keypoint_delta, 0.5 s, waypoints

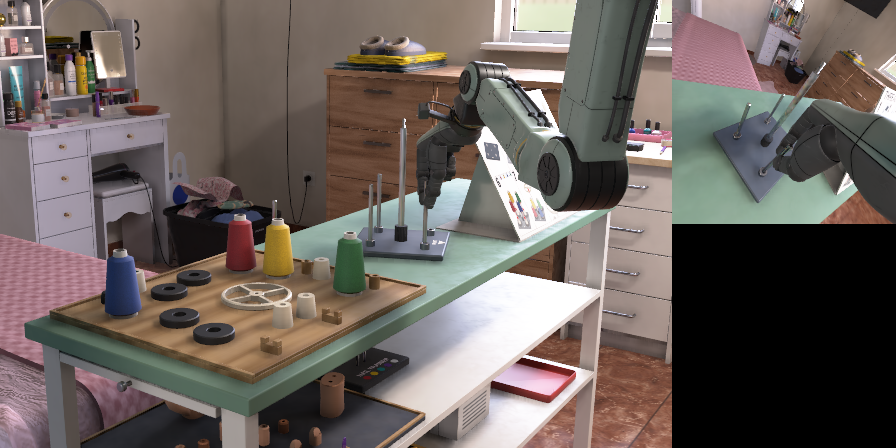R 172 350 1583, -13 99 1, -24 -4 97, 0, tips 20 43 148, 23 65 151, 8 54 75, -13 52 68. Base. Camera 464, 0 25 97, 100 -1 0

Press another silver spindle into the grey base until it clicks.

R501505499500501496498500505t504513496i502486495m500500500r500500500 B500500500
